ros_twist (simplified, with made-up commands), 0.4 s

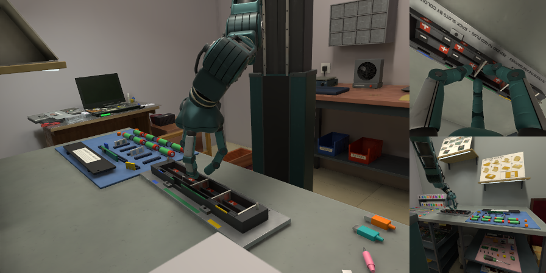R 518 110 913, 5 -10 -99, 23 97 -9, 23, tips 0 -20 152, 17 10 152, -17 10 152. Base. Camera 943 507 1161, -72 -63 -29, -64 77 -8

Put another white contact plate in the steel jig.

twist: {linear: {x: -0.017, y: -0.235, z: 0.027}, angular: {x: 0.05, y: 0.05, z: 0.11}}
gripper: {position: 0.024}
thumb: {thumb_x: 0.000, thumb_y: 0.000, thumb_z: 0.000}
index: {index_x: 0.000, index_y: 0.000, index_z: 0.002}
middle: {middle_x: 0.000, middle_y: 0.000, middle_z: 0.000}
cmd_vel: {linear: {x: 0.000, y: 0.000}, angular: {z: 0.000}}
